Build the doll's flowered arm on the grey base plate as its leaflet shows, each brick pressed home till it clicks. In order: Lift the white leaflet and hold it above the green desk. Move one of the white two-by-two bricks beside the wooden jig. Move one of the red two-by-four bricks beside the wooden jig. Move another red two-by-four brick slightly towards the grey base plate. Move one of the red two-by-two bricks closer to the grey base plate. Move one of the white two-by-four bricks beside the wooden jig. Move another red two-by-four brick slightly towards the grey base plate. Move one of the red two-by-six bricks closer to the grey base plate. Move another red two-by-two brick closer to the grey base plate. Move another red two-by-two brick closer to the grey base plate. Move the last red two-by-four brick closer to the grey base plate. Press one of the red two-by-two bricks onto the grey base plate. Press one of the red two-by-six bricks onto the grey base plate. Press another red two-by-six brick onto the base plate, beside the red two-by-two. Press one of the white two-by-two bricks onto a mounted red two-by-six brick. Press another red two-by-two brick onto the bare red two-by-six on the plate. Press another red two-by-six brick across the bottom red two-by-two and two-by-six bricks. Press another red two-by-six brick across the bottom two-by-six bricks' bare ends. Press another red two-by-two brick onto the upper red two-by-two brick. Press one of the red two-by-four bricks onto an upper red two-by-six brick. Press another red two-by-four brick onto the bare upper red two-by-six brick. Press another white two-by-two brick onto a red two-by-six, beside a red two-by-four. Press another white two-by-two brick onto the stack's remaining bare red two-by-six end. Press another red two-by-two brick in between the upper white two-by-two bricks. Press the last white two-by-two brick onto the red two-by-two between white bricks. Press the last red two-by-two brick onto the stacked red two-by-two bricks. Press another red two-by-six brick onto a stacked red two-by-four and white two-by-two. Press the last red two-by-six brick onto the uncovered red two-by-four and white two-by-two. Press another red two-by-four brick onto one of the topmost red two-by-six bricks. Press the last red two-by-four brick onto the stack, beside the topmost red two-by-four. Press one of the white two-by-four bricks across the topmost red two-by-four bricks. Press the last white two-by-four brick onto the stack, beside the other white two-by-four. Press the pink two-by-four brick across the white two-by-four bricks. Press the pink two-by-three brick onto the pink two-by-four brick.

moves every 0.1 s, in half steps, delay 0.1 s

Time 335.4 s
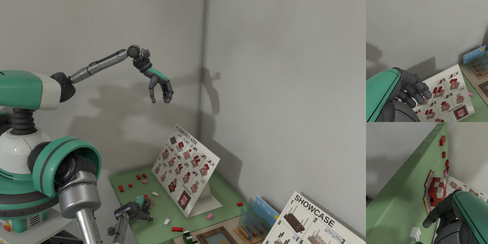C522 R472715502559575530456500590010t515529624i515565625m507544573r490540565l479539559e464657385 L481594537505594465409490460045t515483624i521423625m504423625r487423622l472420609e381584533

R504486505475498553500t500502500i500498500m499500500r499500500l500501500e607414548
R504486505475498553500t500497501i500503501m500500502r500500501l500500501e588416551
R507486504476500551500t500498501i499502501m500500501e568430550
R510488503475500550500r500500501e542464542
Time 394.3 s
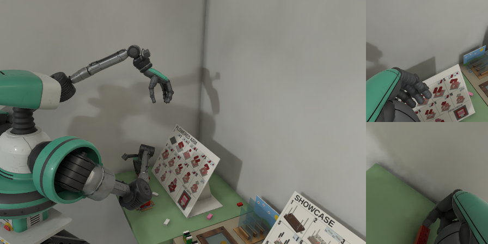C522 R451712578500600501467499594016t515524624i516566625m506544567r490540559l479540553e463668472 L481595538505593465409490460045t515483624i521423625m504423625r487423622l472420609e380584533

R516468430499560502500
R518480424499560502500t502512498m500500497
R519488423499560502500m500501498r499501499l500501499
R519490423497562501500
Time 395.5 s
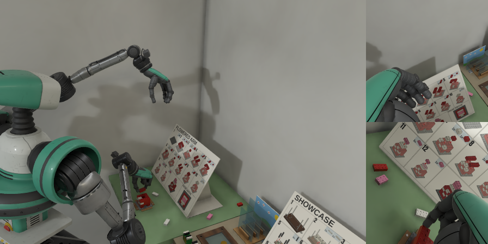C522 R461704531500600502582499557017t516524624i515566625m506545563r490543556l478542551e459683437 L481595537505593465409490460045t515483624i521423625m504423625r487423622l472420609e380584533

R505510480496518500500
hold
R499500502498502499500
hold
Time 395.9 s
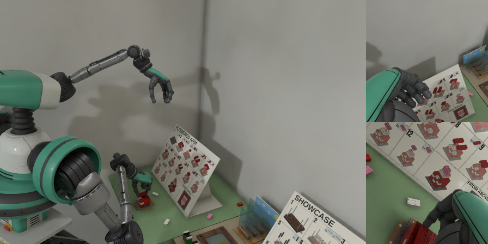C522 R462705529501600501587499550017t516524624i515566625m506545563r490543556l478542551e458683436 L481595537505593465409490460045t515483624i521423625m504423625r487423622l472420609e380584533

hold
R499504497500502500500
R500506496500504500500
R502508497
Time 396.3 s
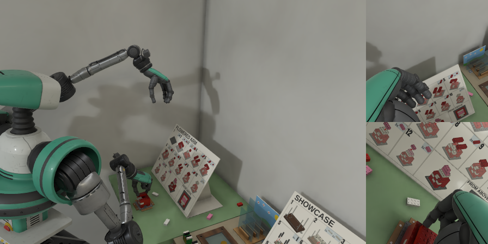C522 R462706528501600500588499548017t516524624i515566625m506545563r490543556l478542551e458684436 L481595537505594465409490460045t515483624i521423625m504423625r487423622l472420609e380584533

R501506498
R500504500
R500504500
R502504501
R503504502
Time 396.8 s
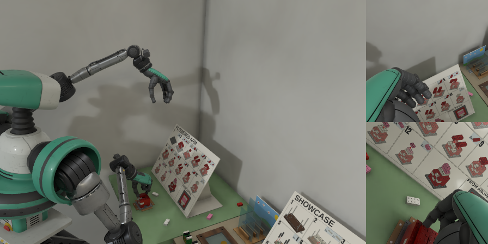C522 R462707528501600501588499548017t516524624i515565625m506545563r490543556l478542551e458684436 L481594537505594465409490460045t515483624i521423625m504423625r487423622l472420609e380584533

R505504503
R507504504
hold
hold
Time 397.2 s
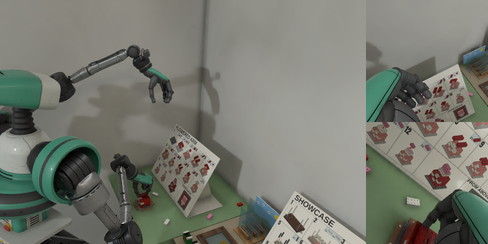C522 R463707529501600500588499548017t516523625i515565625m506545563r490543556l478542551e458683436 L481594537505594465409490460045t515483624i521423625m504423625r487423622l472420609e380584533

hold
R500504500t500507499i501495499
R498504499t500501500i500500501
R498502499t500499500i500501500
R499500497t500498500i500501500
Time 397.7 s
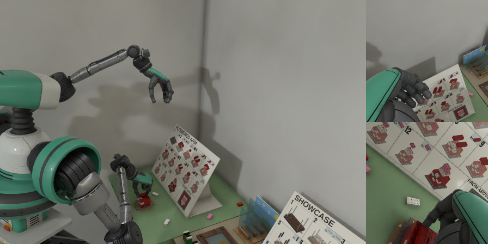C522 R463707528501600500588499548019t516522625i515566626m506545563r490543556l478542551e458684436 L481595537505594465409490460045t515483624i521423625m504423625r487423622l472420609e380584533

R498496499t500497500i500502499
R500490500t500497500i500502500
R500480500t500496500i500507500m500499504r500498504l500499501
R502472501t500498500m500500506r500499503l501498505
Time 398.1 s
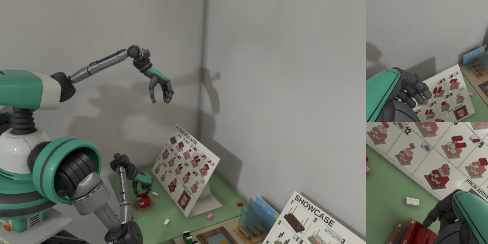C522 R463705528501600500588499548024t515519625i515570625m506545564r490542557l478541551e458683437 L481595537505593465409490460045t515483624i521423625m504423625r487423622l472420609e380584533

R515472507503500495500m500500506r500498507l500499504
R525476513506500490500t500501500m500500506l500499503
R525484513506500487500m500499505r500500504l500500502
R518490509504500489500m500499504r500500502
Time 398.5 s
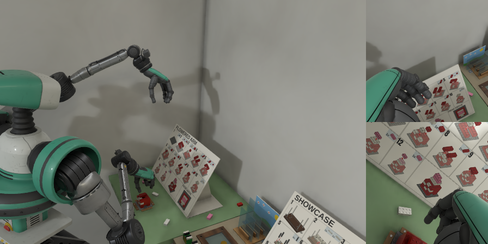C522 R467700530507600503587492548026t515518625i515574625m506544572r490541563l478540556e460682438 L481595537505594465409490460045t515483624i521423625m504423625r487423622l472420609e380584533

Rr500500502l500500502
R502498501
Rr500500502l500500502
hold
R500502500l501500501
R496512502502500501500
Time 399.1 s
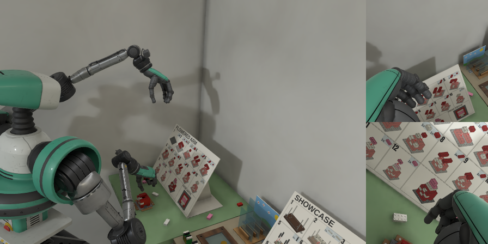C522 R468699531509599505587490548025t515519625i515574625m506543574r490541566l478540559e460682438 L481595537505594465409490460045t515483624i521423625m504423625r487423622l472420609e380584533

R492522505
R495526504
R500526500
R504526498
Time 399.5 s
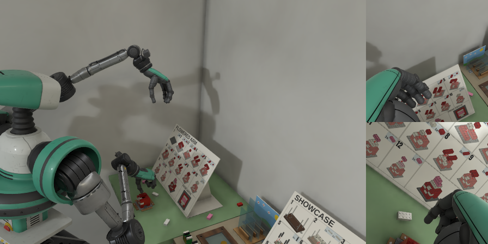C522 R467703532509599506587490548026t515518625i515574625m506543574r490541566l479540559e459683437 L481594537505594465409490460045t515483624i521423625m504423625r487423622l472420609e380584533

R504534498e503500488
R505534499
R505530499t500499500
R504512498
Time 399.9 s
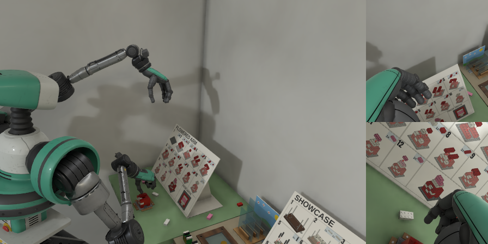C522 R467704532508600506587490548024t515520624i515574625m506543574r490541566l479540559e460682437 L480594537506594465409491460045t515483624i521423625m504423625r487423622l472420609e380584533

R504492498t500499501
R513490498t499498501
R518496497
R513518494
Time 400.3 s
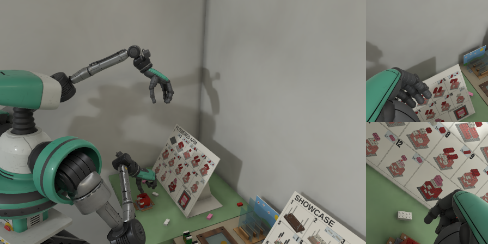C522 R469703532508600505587490548026t515518624i515574625m506543574r490541566l479540559e461682437 L481595538505593465409490460045t515483624i521423625m504423625r487423622l472420609e381584533

R508532495
R504534498t500501500
R505530499
R504512500
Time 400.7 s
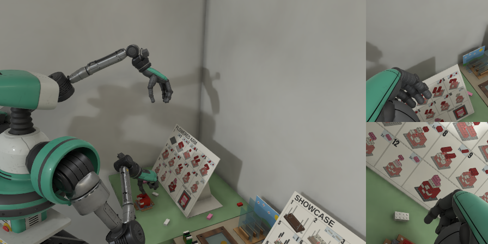C522 R470704531508599506587490548024t515520623i515574625m506543574r490541566l479540559e460682436 L480594537506594465409491460045t515483624i521423625m504423625r487423622l472420609e380584533

R500492500
R492490502t499499501
R483496501
R486518501e498500496
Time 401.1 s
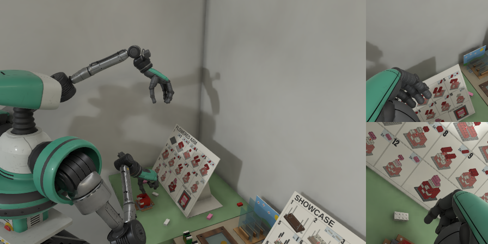C522 R469703531508600505587490548026t515518624i515574625m506543574r490541566l479540559e460683437 L481595538505593465409490460045t515483624i521423625m504423625r487423622l472420609e381584533

R496534500e500500488
R504534498t501500500
R504530498
R502512501
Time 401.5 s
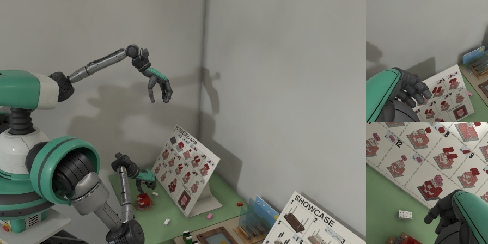C522 R467704531508599506587490548024t515520624i515574625m506543574r490541566l479540559e460682436 L480594536506594465409491460045t515483624i521423625m504423625r487423622l472420609e380584533

R502490501t501498501
R503478499t501497501
R504470498
R502480497t499500500
